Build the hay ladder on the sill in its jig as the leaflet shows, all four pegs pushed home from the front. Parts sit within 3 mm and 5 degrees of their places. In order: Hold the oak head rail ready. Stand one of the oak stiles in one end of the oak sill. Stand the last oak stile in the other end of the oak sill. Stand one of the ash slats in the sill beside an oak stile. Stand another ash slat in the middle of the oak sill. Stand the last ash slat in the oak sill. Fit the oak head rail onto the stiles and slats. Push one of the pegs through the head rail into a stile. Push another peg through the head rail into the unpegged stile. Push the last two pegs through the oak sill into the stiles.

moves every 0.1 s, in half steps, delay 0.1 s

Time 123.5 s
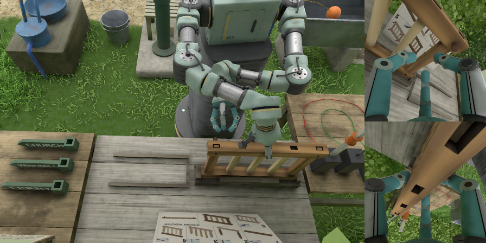C559 R580696342531595497504502600044t500463647i524513645m478514645e509648391 L549709366502535406484408465035t500525647i522487647m478488647e616686405

L559550524534442582500e534600530
L559550522531442578500e541560520
L559552522530442574500e550514504
L558550520528440571500e558464488
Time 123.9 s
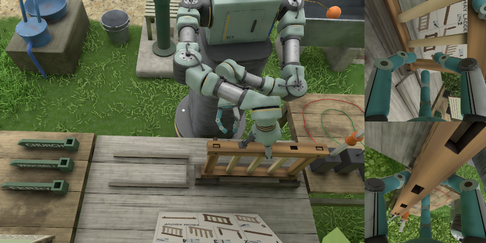C559 R580696342531595497504502600044t500463647i524513645m478514645e509648391 L559719370510556418539422451035t500525647i522487647m478488647e622699409

L559550517530436570500e566440483
L559548514531432568500e567458491
L559550514533428567500e569498507
L561550513536426568500
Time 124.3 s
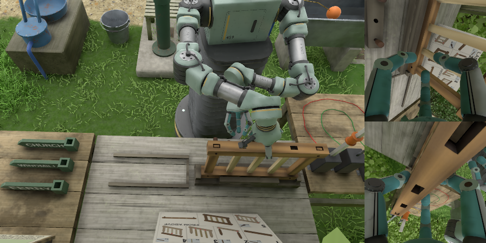C559 R580696342531595497504502600044t500463647i524513645m478514645e509648391 L569729372511573433580453462035t500525647i522487647m478488647e633692407

L560552512536426568500
L561552510536424568500
L561554510535426566500
L560552512532428563500e582568557
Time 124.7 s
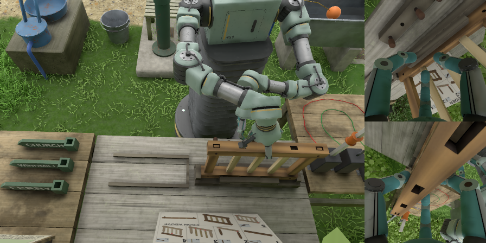C559 R580696342531595497504502600044t500463647i524513645m478514645e509648391 L578738375504588454600494497035t500525647i522487647m478488647e646699413

L556548509529434558500
L546538509524448547500
L533526506517462534500
L521514505509478520500
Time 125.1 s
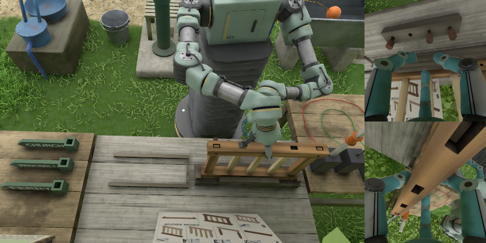C559 R580696342531595497504502600044t500463647i524513645m478514645e509648391 L586746376490594467593520531035t500525647i522487647m478488647e655707420

L508506504
hold
hold
hold
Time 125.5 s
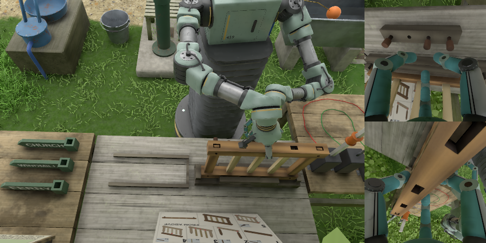C559 R580696342531595497504502600044t500463647i524513645m478514645e509648391 L589748376485594470587527541035t500525647i522487647m478488647e659710423

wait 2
L498496501
L496496501
hold
L498496501
hold
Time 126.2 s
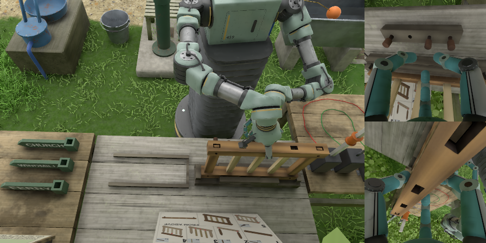C559 R580696342531595497504502600044t500463647i524513645m478514645e509648391 L588748376485594470587527540035t500525647i522487647m478488647e658710423

hold
L501516504
L499536506498502501500
L500556507
L499560506
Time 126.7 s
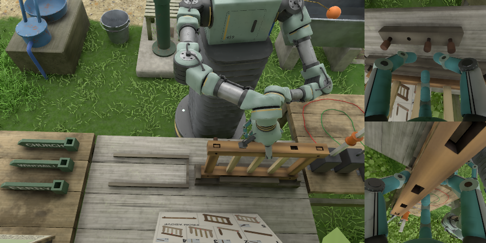C559 R580696342531595497504502600044t500463647i524513645m478514645e509648391 L588751376485594470588527540035t500525647i522487647m478488647e658711424

L501550504
L500536503t500495500i497502500m504502500
Li496503500m505502500
Lt500495500m505502500
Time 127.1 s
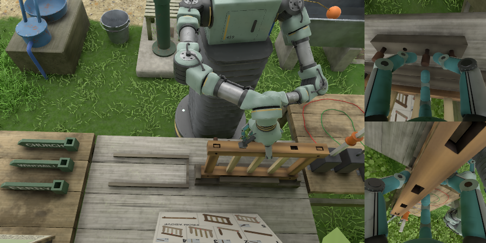C559 R580696342531595497504502600044t500463647i524513645m478514645e509648391 L588760377484594469588527539029t500522647i520488647m480489647e658717428

Lt500495500i496502500m505503500
L500498503t500495500i496502500m505503500
Lt500495500i496502500m505503500
Lt500495500i496503500m505503500
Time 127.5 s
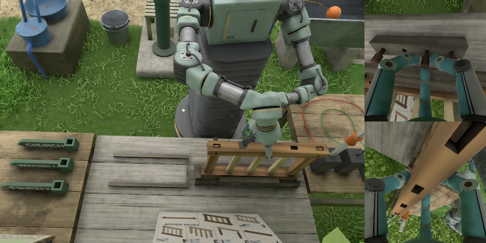C559 R580696342531595497504502600044t500463647i524513645m478514645e509648391 L588760377484594469588528539018t500516647i516491647m486492647e658718428

Lt500495500i496503500m505503500
Lt500499500i498501500m505503500
Lt500495497i494503497m506504496
Lt500491495i488507493m512507492
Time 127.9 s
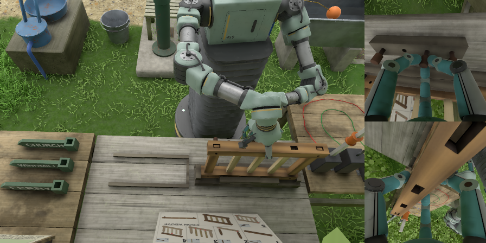C559 R580696342531595497504502600044t500463647i524513645m478514645e509648391 L588760377484594469588528539014t500514647i515492647m488493648e658718428

Lt500486492i483510489m516509488
Lt500487493i484509490m516509490
hold
Lt500488494
hold
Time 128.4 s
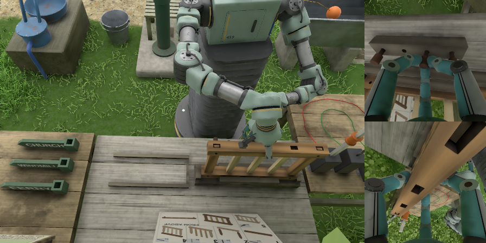C559 R580696342531595497504502600044t500463647i524513645m478514645e509648391 L588760377484594469588527539011t500512646i513492646m490494646e658718428

hold
L500486503
L500474503
L501450502499500498500
L503432500497504495500e501464474
L510416497490514485500
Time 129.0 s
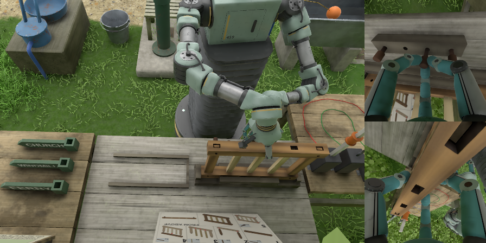C559 R580696342531595497504502600044t500463647i524513645m478514645e509648391 L588757377485594469588527539011t500512646i513492646m490494646e658716427

L522414497481526474500
L536414492468540459500
L547418491459552446500
L555420488453560438500
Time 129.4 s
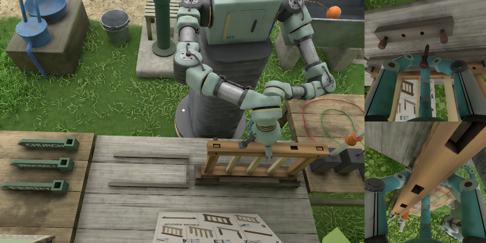C559 R580696342531595497504502600044t500463647i524513645m478514645e509648391 L592742375494591460596517522011t500512646i513492646m490494646e661704421

L557422487451562434500
L557422487450562433500
L558422488450560433500i484510491m515507491
L558422488453560433500
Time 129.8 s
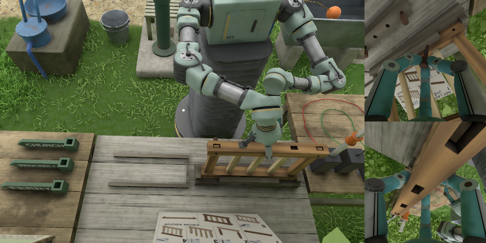C559 R580696342531595497504502600044t500463647i524513645m478514645e509648391 L601731372505579438599486491011t500512646i513492646m490494646e665699421

L560422487453560433500
L561422486454560432500
L561424486453562430500
L560422484453562430500
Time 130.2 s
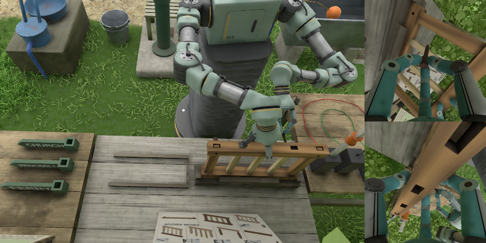C559 R580696342531595497504502600044t500463647i524513645m478514645e509648391 L612717369505553415574441468011t500512646i514493646m490494646e680691428

L560422484451562432500
L557424484454560435500
L554432486457554440500
L542446490466542453500
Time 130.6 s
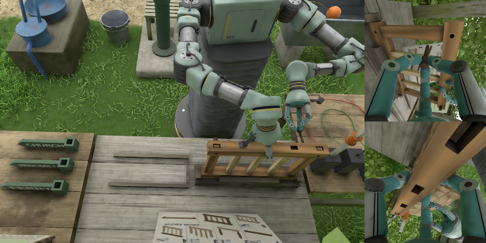C559 R581696342531595497504502600044t500463647i524513645m478514645e509648391 L622704365489529405534411469011t500512646i514493646m490494646e697678443

L527462493477530467500
L512476496487518482500
hold
hold
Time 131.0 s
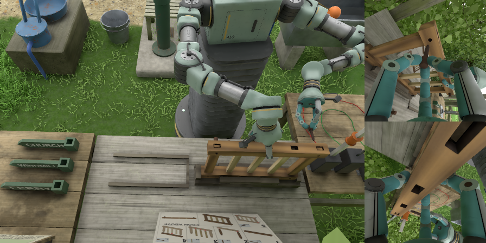C559 R581696342531595497504502600044t500463647i524513645m478514645e509648391 L627698363478520405512403477011t500512646i514493646m490494646e702674450

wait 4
L497498502
hold
hold
L496496501500498500500
L497496495502496499500
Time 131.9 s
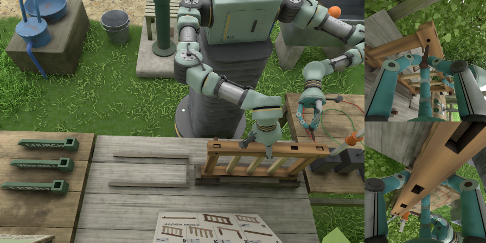C559 R581696342531595497504502600044t500463647i524513645m478514645e509648391 L627698363477520405512403477011t500512646i514493646m490494646e702674450

L496494491502494499500
L496494488502494499500
L496494488502494499500
L496494488503494498500
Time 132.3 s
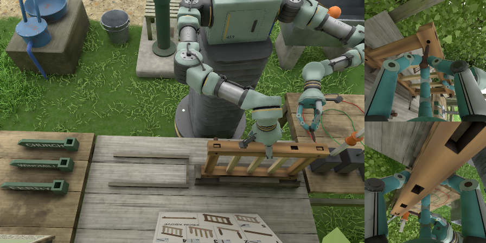C559 R581696342531595497504502600044t500463647i524513645m478514645e509648391 L626697362480521404512403477011t500512646i514493646m490494646e701674447

L495496489t501489494i483509489
L493498490502496499500
L492500489500498500500
L490500490
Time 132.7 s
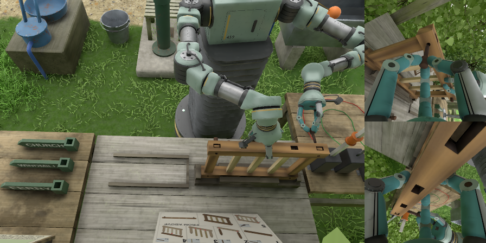C559 R581696342531595497504502600044t500463647i524513645m478514645e509648391 L626697360482522404512404476011t500512646i513493646m490494646e699673445

L492500489
L495498489
L497496490
L499496488
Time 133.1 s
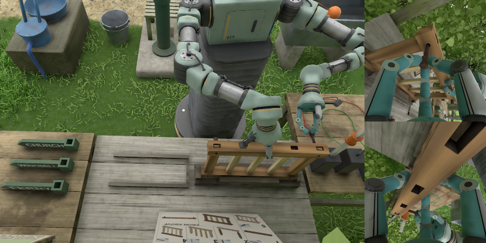C559 R581696342531595497504502600044t500463647i524513645m478514645e509648391 L625698357483522404512404476011t500512646i513493646m490494646e698674443

L498496487
L498496487
L498496487
L498498487
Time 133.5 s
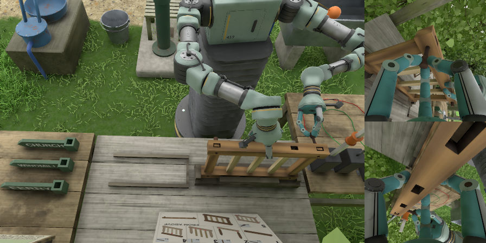C559 R581696342531595497504502600044t500463647i524513645m478514645e509648391 L625698355483522404512404476011t500512646i513493646m490494646e697673442

L498498487
L496498488
L496496488
L496498488
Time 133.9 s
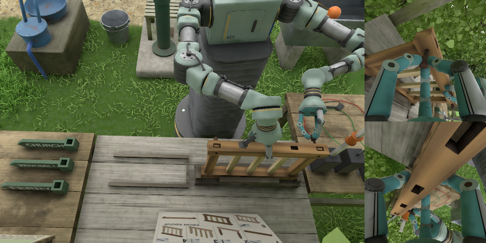C559 R581696342531595497504502600044t500463647i524513645m478514645e509648391 L625698352483522404512404476011t500512646i513493646m490494646e697673441

L498498487
L498498487
L498498487
L498498487
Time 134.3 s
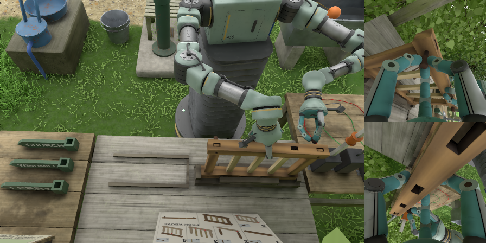C559 R581696342531595497504502600044t500463647i523514645m477513645e509648391 L625698350483522404512404476011t500512646i513493646m490494646e696673440

L496498488
R498496504500498500500 L496498488
L496498488
hold
